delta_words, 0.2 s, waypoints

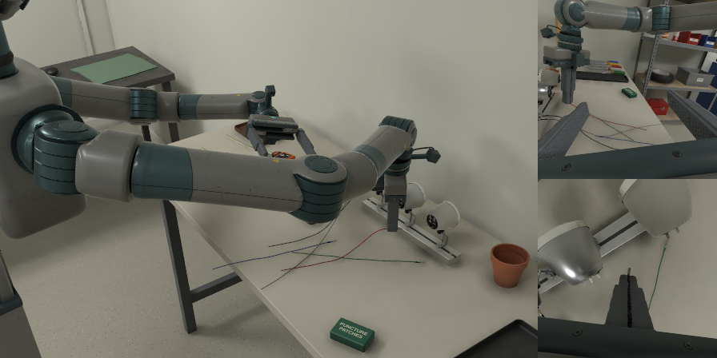R 240 844 1187, 1 100 8, -14 8 -99, 2. L 1 712 1328, 29 14 -94, -90 -30 -33, 128. Camera 912, -4 50 86, 100 7 0

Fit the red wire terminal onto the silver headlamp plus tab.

R left 6 up 13 away 7 ccw 12 close 2
